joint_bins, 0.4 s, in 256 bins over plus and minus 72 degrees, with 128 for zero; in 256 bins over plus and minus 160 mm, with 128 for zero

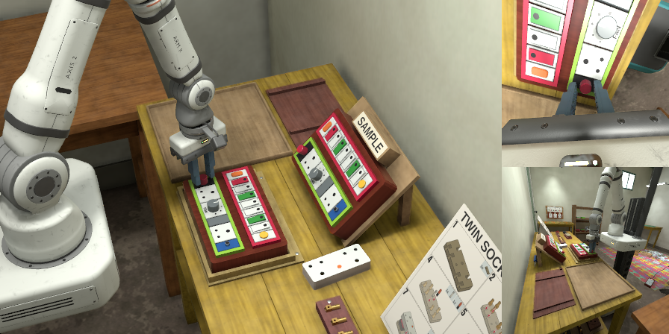R joints -25 28 136 1 16 92, 385 150 74, 0 0 -100, -93 -37 0, 26. Torso joints 537. Base. Camera 177 -1162 1225, 18 74 -65, 96 -28 -6

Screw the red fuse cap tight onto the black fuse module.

128 128 128 128 128 64 50 128 128 128 128
